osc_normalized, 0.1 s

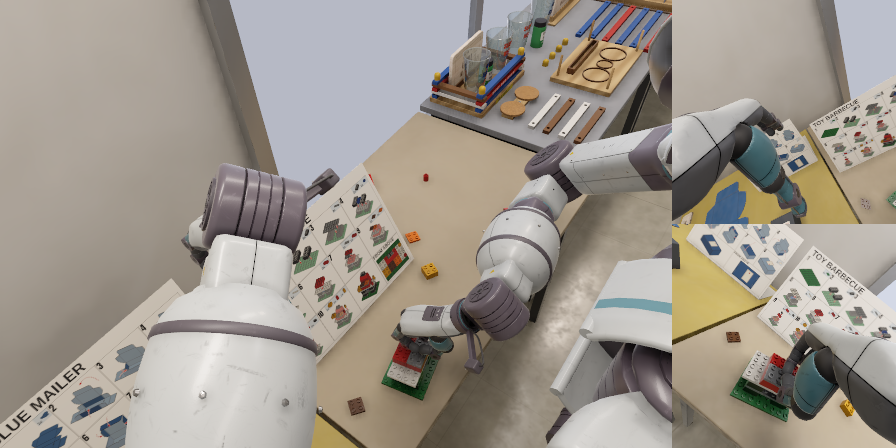R 389 94 83, 7 2 -100, 98 20 7, 0, tips 24 49 130, 28 66 132, 9 56 79. L 520 328 505, 0 0 -100, -100 0 0, 119, tips 22 14 152, 30 -130 154, 6 -130 154. Base. Camera 110 517 1052, 50 -46 -74, -76 -64 -12

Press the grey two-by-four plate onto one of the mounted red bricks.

[-0.001, -0.002, 0.019, 0.000, 0.000, 0.000, 0.99, 0.000, 0.000, 0.000, 0.000, 0.000, 0.000, 0.000, 0.000, 0.000, 0.000, 0.000, 0.000, 0.000, 0.000, 0.000, -1.00, 0.000, 0.000, 0.000, 0.000, 0.000, 0.000, 0.000, 0.000, 0.000, 0.000, 0.000, 0.000]
